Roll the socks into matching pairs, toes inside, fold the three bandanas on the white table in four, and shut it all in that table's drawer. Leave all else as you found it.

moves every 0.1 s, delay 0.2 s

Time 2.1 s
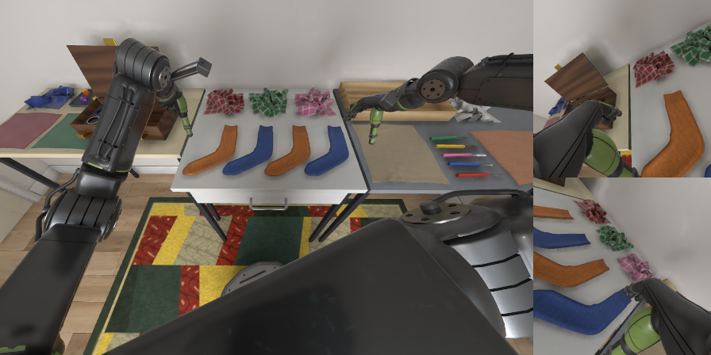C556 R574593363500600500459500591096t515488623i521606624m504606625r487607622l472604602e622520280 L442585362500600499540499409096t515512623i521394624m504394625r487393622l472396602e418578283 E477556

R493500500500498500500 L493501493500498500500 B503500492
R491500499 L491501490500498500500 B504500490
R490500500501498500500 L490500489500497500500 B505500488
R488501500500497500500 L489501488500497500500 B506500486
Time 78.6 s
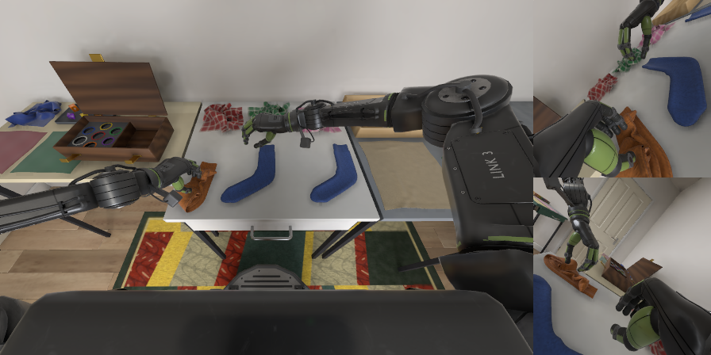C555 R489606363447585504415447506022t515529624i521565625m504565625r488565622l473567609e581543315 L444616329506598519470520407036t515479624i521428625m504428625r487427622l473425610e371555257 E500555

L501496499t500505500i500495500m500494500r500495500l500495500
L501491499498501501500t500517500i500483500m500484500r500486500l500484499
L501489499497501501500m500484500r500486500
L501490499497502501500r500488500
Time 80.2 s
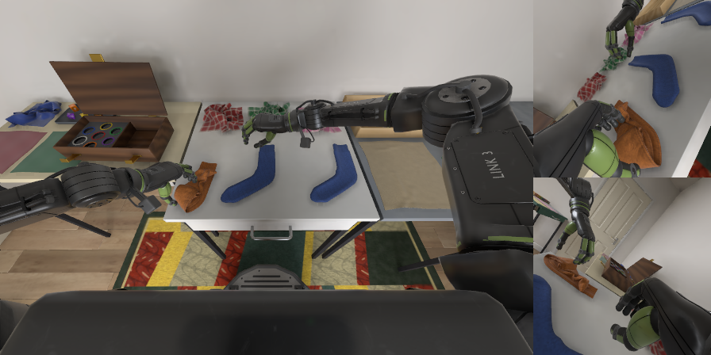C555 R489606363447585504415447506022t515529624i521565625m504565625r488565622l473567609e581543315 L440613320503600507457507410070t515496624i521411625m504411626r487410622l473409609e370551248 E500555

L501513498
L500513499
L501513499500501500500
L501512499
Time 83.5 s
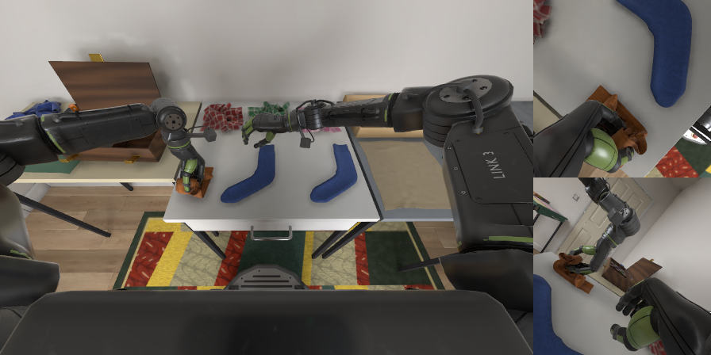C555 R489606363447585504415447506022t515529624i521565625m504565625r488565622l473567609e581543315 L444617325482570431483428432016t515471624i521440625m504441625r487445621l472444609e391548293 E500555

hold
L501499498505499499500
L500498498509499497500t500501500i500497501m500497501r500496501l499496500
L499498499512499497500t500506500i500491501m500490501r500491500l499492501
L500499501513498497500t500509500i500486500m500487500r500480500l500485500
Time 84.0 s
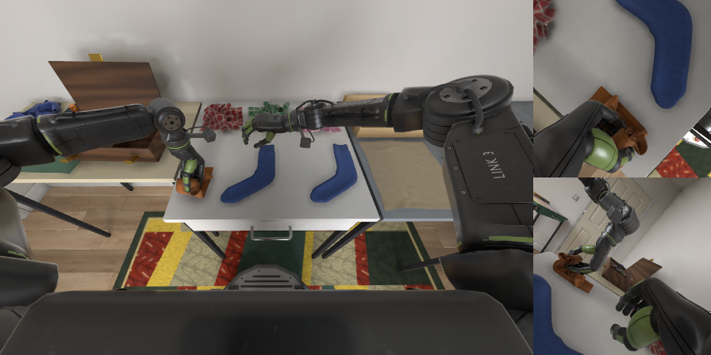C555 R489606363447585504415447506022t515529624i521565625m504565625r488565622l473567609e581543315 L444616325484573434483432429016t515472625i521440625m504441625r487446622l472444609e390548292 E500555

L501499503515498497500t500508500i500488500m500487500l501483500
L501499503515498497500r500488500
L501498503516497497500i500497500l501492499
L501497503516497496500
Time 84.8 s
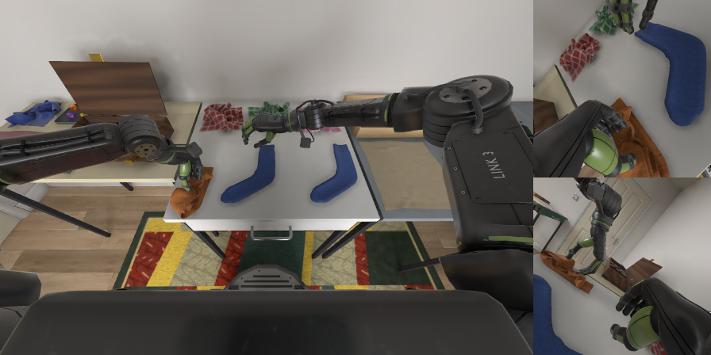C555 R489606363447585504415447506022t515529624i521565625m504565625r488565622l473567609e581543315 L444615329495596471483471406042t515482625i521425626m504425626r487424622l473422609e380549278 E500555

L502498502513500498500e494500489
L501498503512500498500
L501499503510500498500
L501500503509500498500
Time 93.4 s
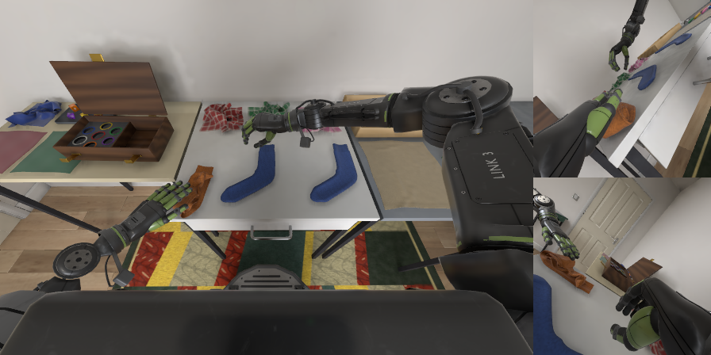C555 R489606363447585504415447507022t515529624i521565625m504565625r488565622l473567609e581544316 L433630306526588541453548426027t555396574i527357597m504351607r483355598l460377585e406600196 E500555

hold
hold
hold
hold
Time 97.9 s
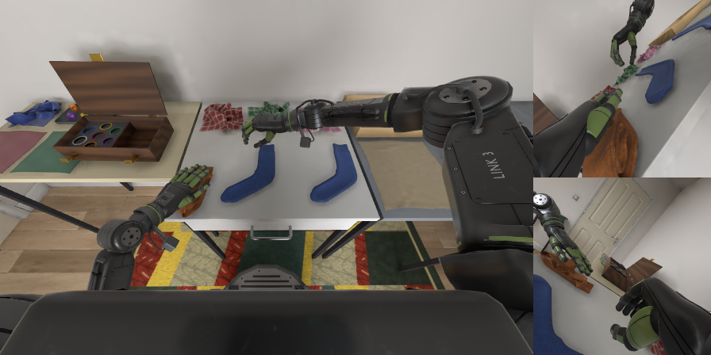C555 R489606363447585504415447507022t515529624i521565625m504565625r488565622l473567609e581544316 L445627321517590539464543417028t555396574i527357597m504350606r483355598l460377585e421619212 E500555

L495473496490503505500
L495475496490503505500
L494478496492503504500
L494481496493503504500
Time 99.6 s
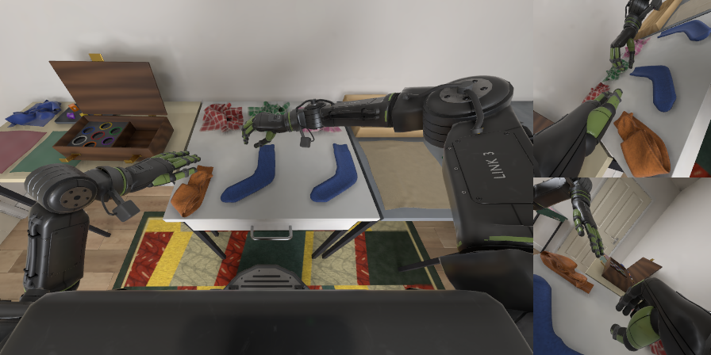C555 R489606363447585504415447507022t515529624i521565625m504565625r488565622l473567609e581544315 L440604317507599513453514413027t555396574i527357597m504350607r483355598l460377585e398610241 E500555

Lt519519512i498509511m500502501r500502502
Lt522547530i496518517m500518511r502511510l502503504
Lt500576545i495527521m500534517r503522517l505507508
Lt457591541i496527517m500537514r504527519l509513513
Lt445572522m500522506r503520511l509515513
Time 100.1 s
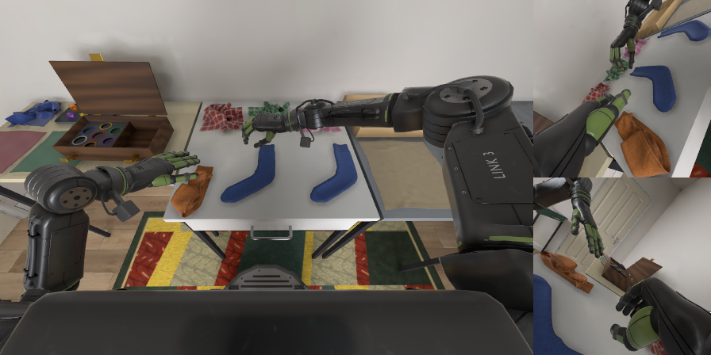C555 R489606363447585504415447507022t515529624i521565625m504565625r488565622l473567609e581544315 L440604317507599513453514413038t572413585i525365606m504355611r483358601l460378586e398610241 E500555

Lt454543505i499511505m500512502r502516507l506510508
Lt478520497r501511503l503506504
Lt491508498
R501498499 L501498499t496503499r500503501l501501501e502499504
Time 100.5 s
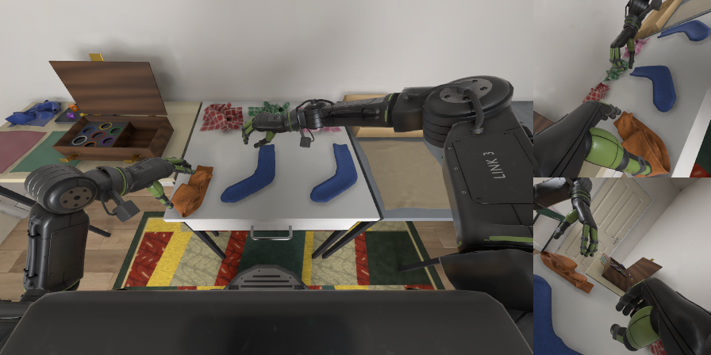C555 R489606363447585504415447507022t515529624i521565625m504565625r488565622l473567609e581544315 L440604317507599513453514413096t525504625i521392623m504391625r487386619l471393600e398610241 E500555

R501492499e500490500 L501492499e502493504
R501484500e500482500 L501484499e500483503
R501477499e500476500 L501477499t499500500e497477504
R501475499e501474499 L501475499e497476506
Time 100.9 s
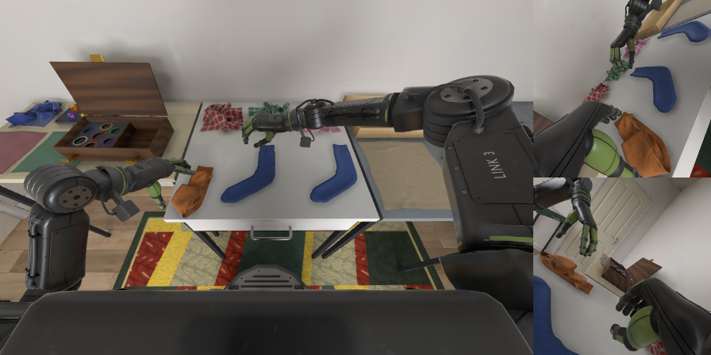C555 R489605363447585504415447507022t515529624i521565625m504565625r488565622l473567609e581543315 L440604317507599513453514413096t516512623i521394624m504394625r487393621l471395602e399611241 E500555

R501477499e501476499 L501477499e498477505
R501479499e500477500 L500479499e499478503
R501482499e499479500 L500482499e500479501
R500488499e499484501 L501488499e502482496
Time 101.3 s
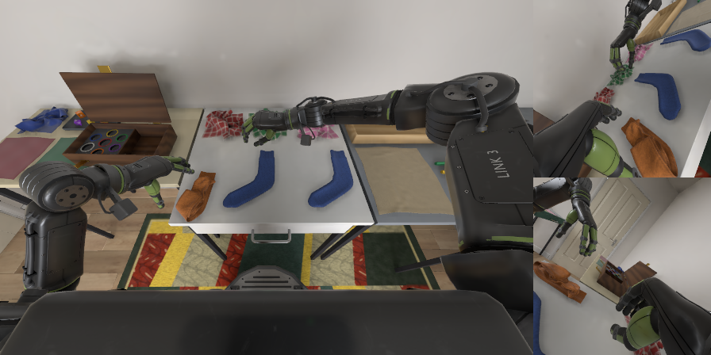C555 R489604363447585504415447507022t515529624i521565625m504565625r488565622l473567609e582542315 L440603316507599513453514413096t515512623i521394624m504394625r487393621l472395602e398610242 E500555

Re498492501
hold
hold
R501499499
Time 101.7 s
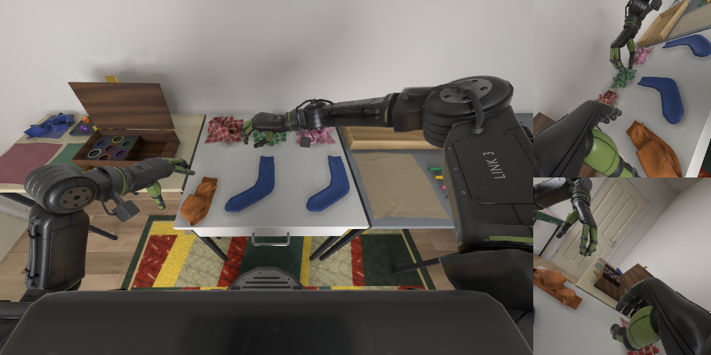C555 R489606363447585504415447507022t515529624i521565625m504565625r488565622l473567609e581544315 L440605316507599513453514413096t515512623i521394624m504394625r487393621l472395602e399611241 E500555

hold
R505500499500502500500t500495500i500506500m500505500r500505500l500506500 L504500499500501500500t500491501i500510501m500509500r500510500l500507504
R513500500500505499500 L513501500499502500500t500489501i500512501m500512500r500512500l501509505
R521500501499507497500 L522501501499503501500t500487501i500514501m500512500r500512500l501509504
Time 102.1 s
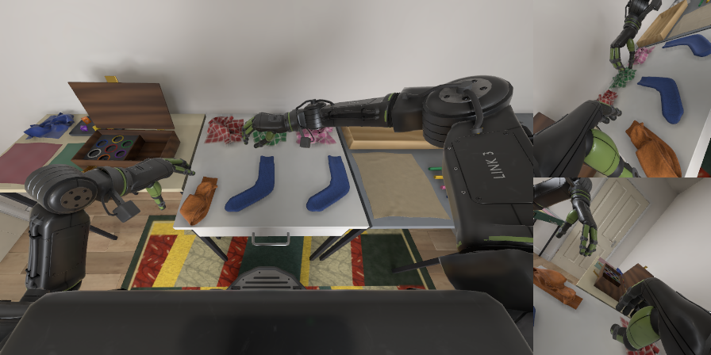C555 R489606363447585504415447507022t515529624i521565625m504565625r488565622l473567609e581543315 L440605316507599513453514413096t515512623i521394624m504394625r487393621l472395602e399611241 E500555

R525500501499508497500r500502500 L526501501499504501500t500488500i500512500m500512500r500512500l501510504
R526501501498509497500 L527502501499504501500t500488500i500512500m500512500r500512500l500508503
R526501501498510496500 L528503501499504501500t500488500i500511500m500512500r500512500l500516502
R527502501499511496500 L529503501499505501500t500488500i500512500m500512500r500512500e513505525
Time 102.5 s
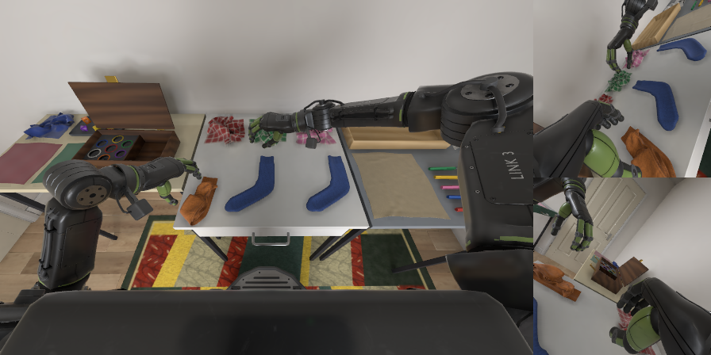C555 R496606364451587508415450515032t514524624i521570625m504570625r488570622l472573609e588541313 L447605317506599511449513415074t515498624i521410626m504408625r487408622l473406607e399611246 E500555

R529502502499512496500 L531503501499505501500t500489500i500510500m500512500r500511500l500510499
R530502502498512496500 L534503502499505500500t500492500i500505500m500505500r500505500l500502499
R531502502498513495500 L536504502499506500500t500498500i500503500m500504500r500504500l500503500
R532504503498514494500 L538505501499506501500t500501500i500501500m500501500l500502500
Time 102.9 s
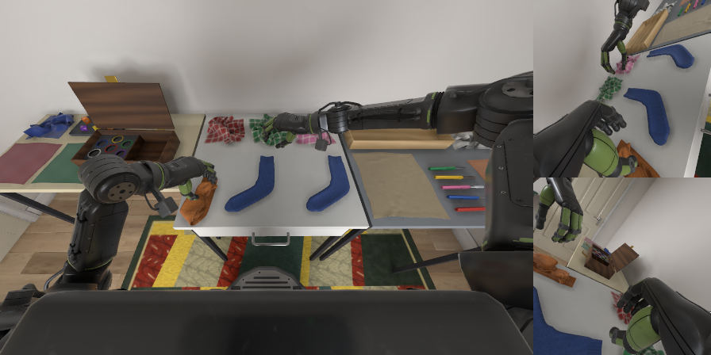C555 R508606365458589514416455530032t514524624i521570625m504570625r488571622l472573609e596538308 L460606318505599509443510418044t515483624i521425626m504423626r487423622l473423609e404613256 E500555

R532503503498515494500 L539505500498506501500t500498499i500504499m500503499
R533503504497515495500 L541505500498507501500t500498500i500501500m500501500
R533505504496516495500 L542506500499506501500t500497500i500502500
R532506505495517495500 L543506500499505501500t500493499i500503500m500502500e535504520
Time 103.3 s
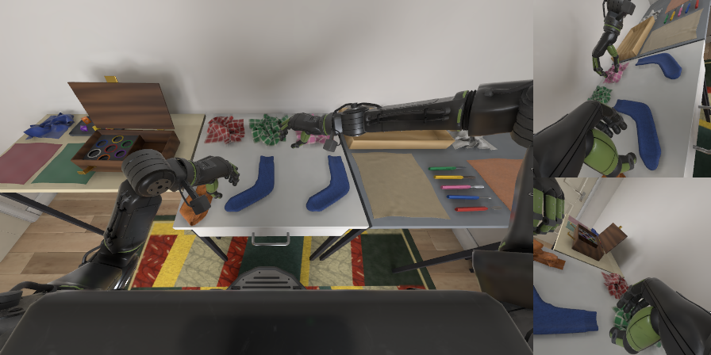C555 R522607367468593519421463549032t514524624i521570625m504570625r488571622l472573609e603533303 L476607319505600506436507424038t515481624i521428625m504427625r488427622l473425609e413614267 E500555

R530506505494517496500 L543507499499505501500t500500501i500499500m499500500
R529507506494517496500 L543508499499505501500t500501500
R528509506495517496500 L542509499499505501500m500499500e526496518
R526510506495517496500 L541509499499505501500e517490522
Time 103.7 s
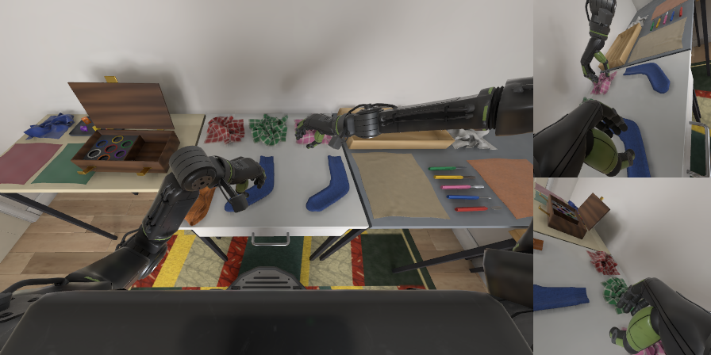C555 R536610370479596519434472569032t514524624i521570625m504570625r488571622l472573609e606528299 L494610319503600503429504429031t515475624i521430625m504429625r488427622l473426609e427616276 E500555

R525510506495516496500e497495501 L538510500499505501500e510485525
R524510506495515495500e498498501 L536511500499505500500e509483525
R523512505495515496500e498501502 L534511499499505500500e509483524
R522512505495514497500e498502502 L532511499499504500500e512485520
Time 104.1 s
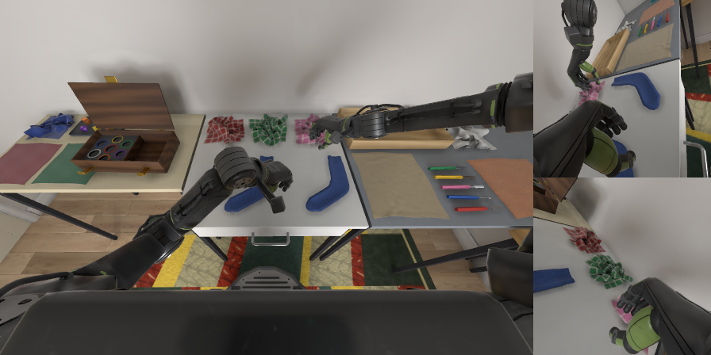C555 R549614373488598515452481586032t514524624i521570625m504570625r488571622l472573609e605526299 L512614319500600501424501435035t515478624i521428625m504428625r488427622l473426609e436612285 E500555

R521512505496513497500e500505502 L530512499500503500500e516491511
R519513504496512498500e501509502 L527513499500503499500e518498504
R518515503496512499500e502512502 L524515499500502499500
R517516503496511499500e503515502 L522517499500502499500
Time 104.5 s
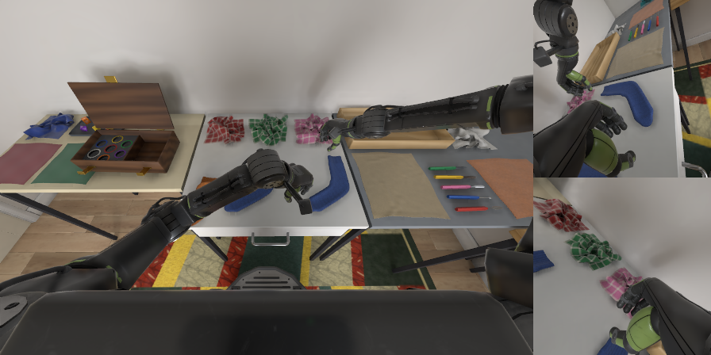C555 R559619375496599509470490595032t514524624i521570625m504570625r488571622l472573609e605528299 L527619319499600500420499440035t515478624i521428625m504428625r488427622l473426609e441607293 E500555

R516516503496510499500e503515502 L520517499500502499500
R514516503497509499500e503517502 L519517500
R513517503497509499500e503518501 L518516500501501500500
R511514502498507499500e502515501 L514514499501502500500
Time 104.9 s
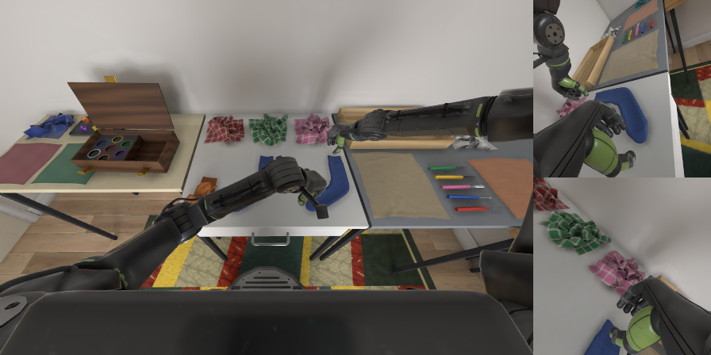C555 R567625377498600503487496599032t514524624i521570625m504570625r488571622l472573609e606534300 L537625319500600499418499442035t515478624i521428625m504428625r488427622l473426609e448608292 E500555

R506507501499504499500e502507499 L507508499
L501502499500500499500
hold
hold
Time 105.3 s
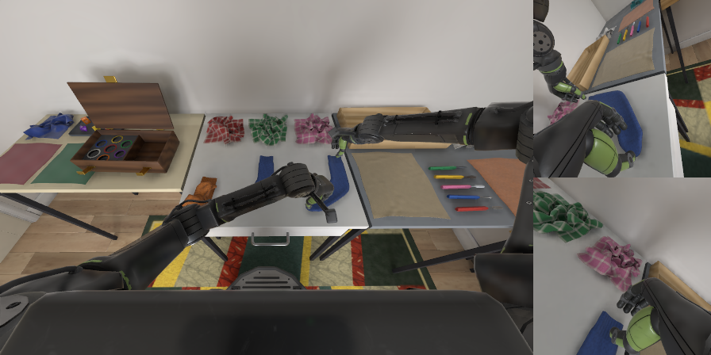C555 R571631378500600500497500600032t514524624i521570625m504570625r488571622l472573609e607540300 L543630319499600500417499444035t515478624i521428625m504428625r488427622l473426609e452608291 E500555

hold
hold
R498501499 L498500499
hold
R498500499
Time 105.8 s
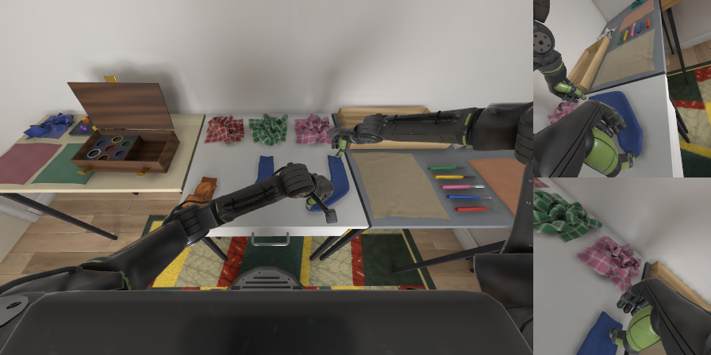C555 R572631378500600500497500600032t514524624i521570625m504570625r488571622l472573609e607540300 L543630319500600500417500444035t515478624i521428625m504428625r488427622l473426609e452608291 E500555

hold
hold
R499505499 L499506499
R500511499500501500500 L498511500
R500513499e502514500 L498514500
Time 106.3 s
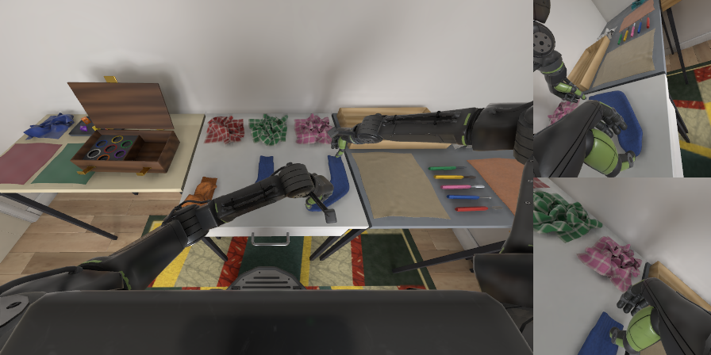C555 R571631378500600500497500600032t514524624i521570625m504570625r488571622l472573609e607540300 L542630319500600500417500444035t515478624i521428625m504428625r488427622l473426609e452608291 E500555

R500512500500501500500e502515500 L499513500
R501513500e501513500 L499513499
R500512500500501500500e500510500 L498513499
R500507499 L498508500
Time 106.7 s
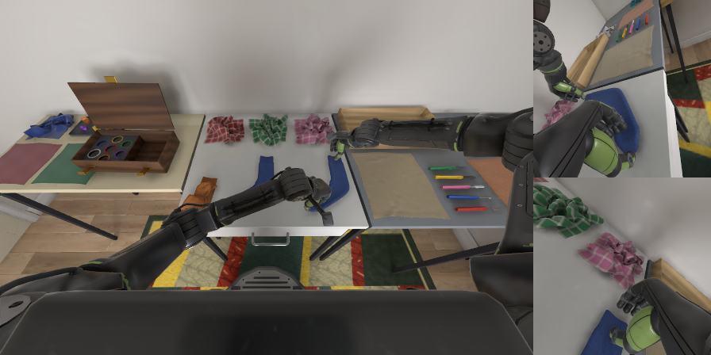C555 R572636379500600500498500600032t514524624i521570625m504570625r488571622l472573609e608546301 L542635320500600500417500444035t515478624i521428625m504428625r488427622l473426609e451610289 E500555

R499502499
hold
hold
L499501499
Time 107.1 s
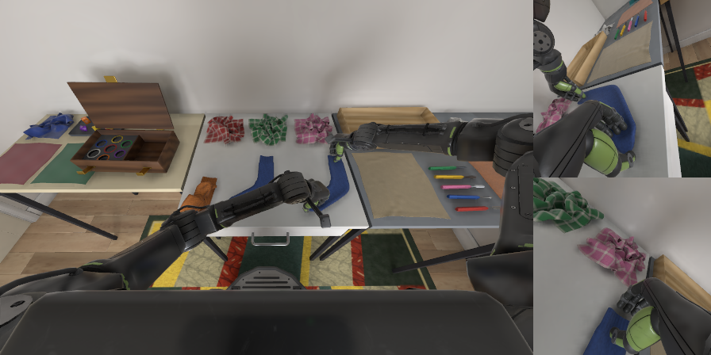C555 R572638379500600500499500600032t514524624i521570625m504570625r488571622l472573609e607548301 L542638320500600500417500444035t515478624i521428625m504428625r488427622l473426609e450611288 E500555

R499502499 L499502499
L499503499
R499502499 L499503499
R499502499 L499503499
R499503499 L500503499
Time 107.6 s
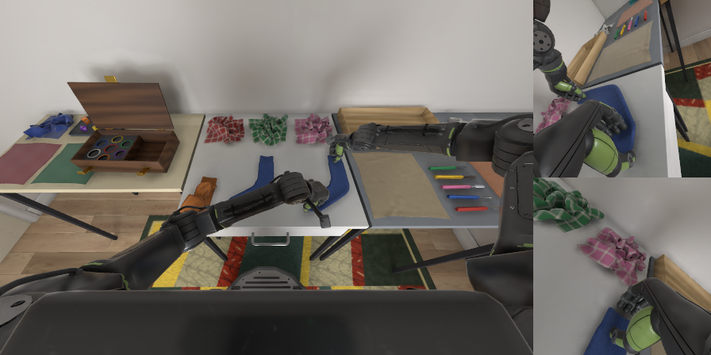C555 R572639379500600500499500600032t514524624i521570625m504570625r488571622l472573609e607549301 L542639320500600500417500444035t515478624i521428625m504428625r488427622l473426609e450611288 E500555

R499503499 L500503499
R499503499 L499503499
L499503499
R500503499 L499503499
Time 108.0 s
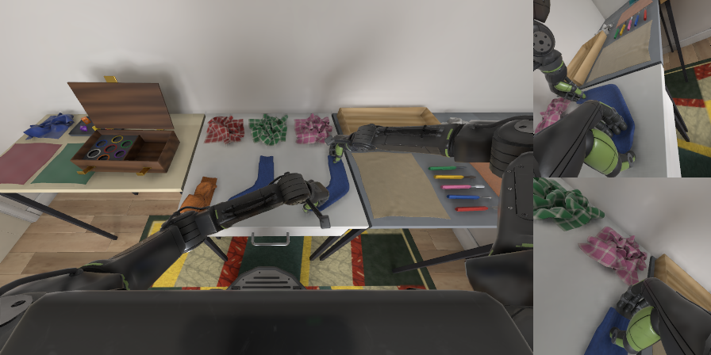C555 R572640379500600500499500600032t514524624i521570625m504570625r488571622l472573609e607549301 L542640320500600500417500444035t515478624i521428625m504428625r488427622l473426609e450611288 E500555

Rt501499500
hold
Li501499500m499499500
Rt501500501
Lm499499501
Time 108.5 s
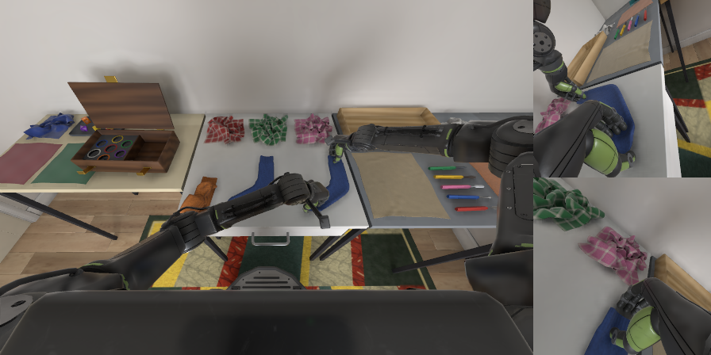C555 R572640379499600499499501600032t514523624i521570625m504570625r488571622l472573609e607550301 L542640320500600500417501444035t515478624i521428625m504428625r488427622l473426609e450611288 E500555

Rt502500501 L499503499i500499501m500499501
hold
Rt501505500i500497500m500495500r500495500l500495500 Lt500496500i500504500m500504500r500505500l500505500
R499504498t500506500 L499504500i500505500m500505500
Ri500497500r500495500l500495500 Lt500496500i500505500m500505500r500505500l500505500
R500504497t501506499i500497500m500495500r500495500l500495500 L499504500t500497500i500505500m500505500r500505500l500505500
Rt501506499i500497500r500495500l500495500 L500504500t500497500i500505500m500505500r500505500l500505500
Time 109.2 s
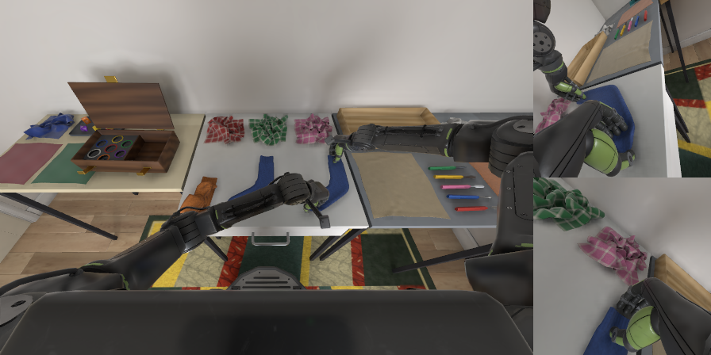C555 R572640379499600499499501600027t515526625i521568625m504567625r488567622l472569609e607549302 L543640320501600500417501444030t515476624i521430625m504431625r488431622l473429609e450611288 E500555

R500503497t501505500i500497500m500495500r500495500l500495500 Lt500497500i500505500m500505500r500505500l500505500
Ri500497500m500495500r500495500l500495500 L499504500t500496500i500505500m500505500r500505500l500505500
R500502497t500503500i500497500m500495500r500495500l500495500 L499504500t500496500i500505500m500505500r500505500l500505500
Rt500505500i500497500m500495500r500495500l500495500 L499503500t500496500i500505500m500505500r500505500l500505500
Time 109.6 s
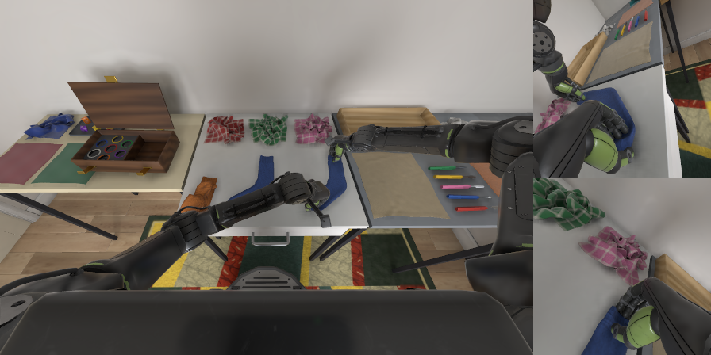C555 R572640379499600499499501600018t515531624i521565625m504562625r488562622l472564609e607549301 L543640321501600500417501444021t515472624i521436625m504437625r488437622l472435609e451611288 E500555

R500503498i500496500m500495500r500494500l500495500 L500503500t500496500i500505500m500505500r500505500l500505500
R499503497t500505500m500495500r500494500l500495500 L500504500t500496500i500505500m500505500r500505500l500505500
Rt500506500i500496501m500495500r500494500l500495500 Lt500496500i500506500m500505500r500505500l500505500
R500503497i500496501m500494500r500494500l501495500 L499503500t500496500i500505500m500505500r500505500l500505500
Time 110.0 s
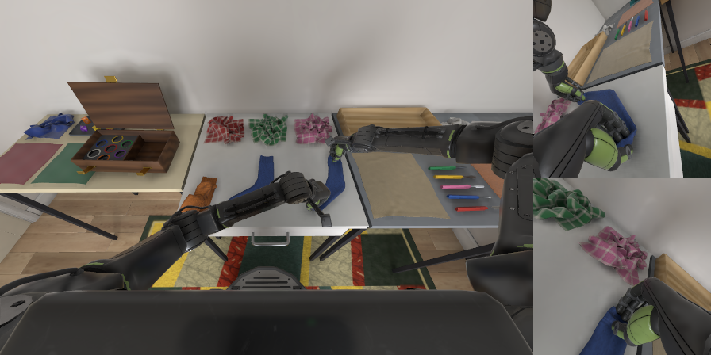C555 R572640378499600500499500600009t515534625i521561625m504556625r487555622l472557609e608549301 L544640321501600500417501444010t515468624i521441626m504443625r488443622l472441609e451611288 E500555

Rt500506500i500495500m500494500l501495500 Lt499496500i500506500m500505500r500505500l500505500
Rt500507499i500493499 L499504499t499495500i500506499m500505500r500506500l501505500
R500503499t500508499i500493499m500496499 Lt500494500i500506499m500505500
R500503499t500503499 L499503499t500493500
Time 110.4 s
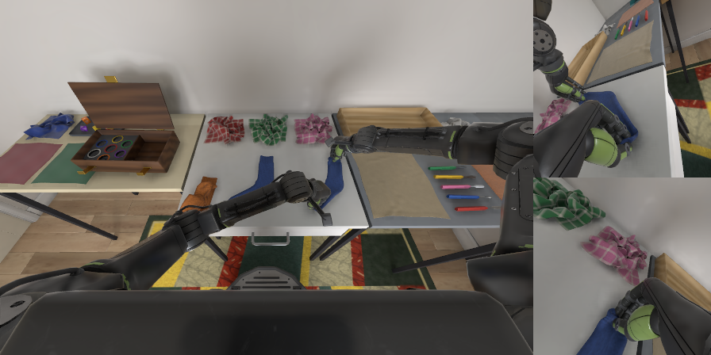C555 R572640377499600500499500600000t515539625i521557626m504550626r487548622l472551609e608549300 L544640321501600500417501444001t515464625i521447626m504448625r487449622l472447609e452611289 E500555

R500502499i500493499 Lt500492498i500505498l500501500
Rt500507498i500496499 Lt501484495i499508497m501504498
Rt501514496i499494498m501495498 Lt502477491i499512495m501506497
Rt502520493i499491496m501494497 Lt502476491m501506497
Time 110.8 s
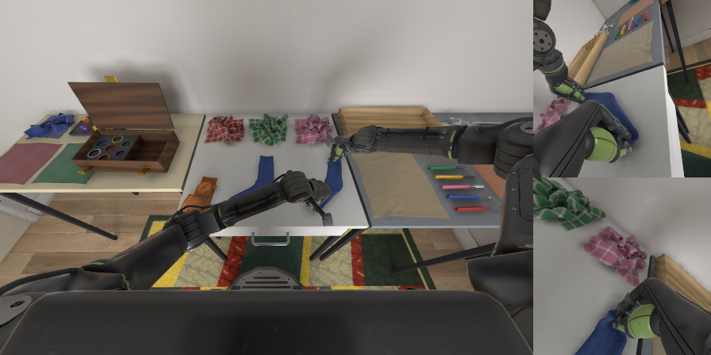C555 R572640377499600500499500600000t515538626i521553626m504549627r487547622l473549609e608549300 L544640321500600500417500444000t515464626i521450625m504452626r487453622l473451609e452610289 E500555

Rt502522491i499489495m501493496
Li497510496
hold
hold
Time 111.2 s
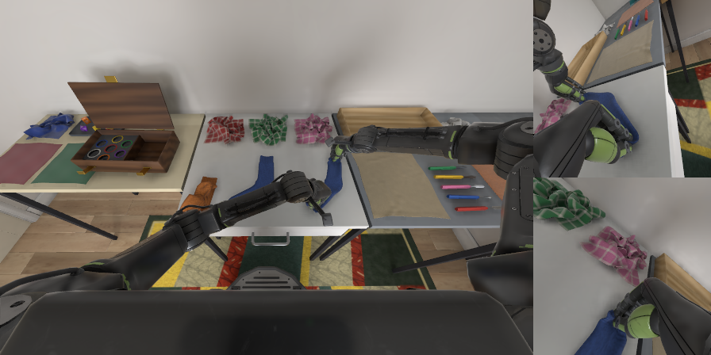C555 R572640377499600500499500600000t515540625i522553626m504548626r487547622l473549609e609549300 L544640321500600500417500444000t515464626i523453625m504452626r487453622l472451609e452610289 E500555

R499497498 L500498498
R499491498e506498496 L501492499
R499486498501501499500e508499493 L502487500
R499484498t502518493 L501484500
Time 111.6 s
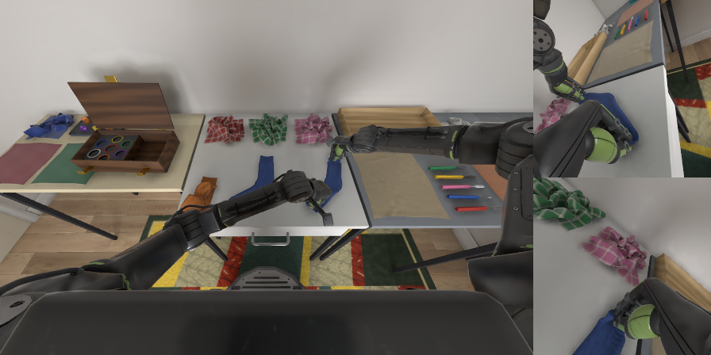C555 R572639377500600499499501600000t515541625i523553626m504547625r487547622l473549609e609549300 L544639321500600500417500444000t515463626i523452625m504452626r487453622l472451609e452610289 E500555

R499482497 L500481500e503488513
R498480497 L500480500e501482518
R497480497t502514494 L499480501e501484516
R496479498t501504498i498495498m500502499r500503500l500504500 L497480501499500500500
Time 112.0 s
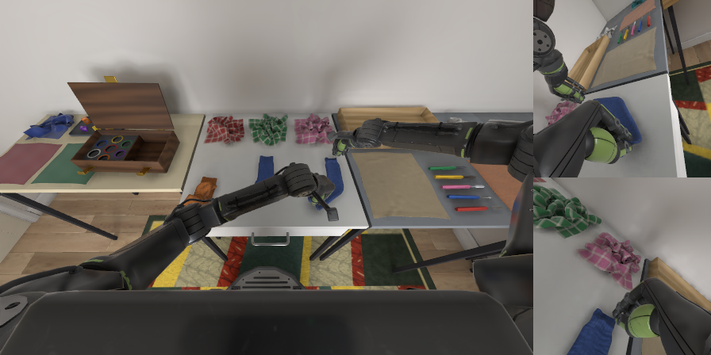C555 R572631376500600500500500600000t515547623i523552626m504546625r487547622l473549609e611548297 L545631322500600500417500444000t515463626i523452625m504452626r487453622l472451609e453608292 E500555

R492480497 L494480500
R489482496t501506498i498493498 L492481500
R487484497i498493498 L490485500
R487487498t501500500i499496499m500501501 L490487501
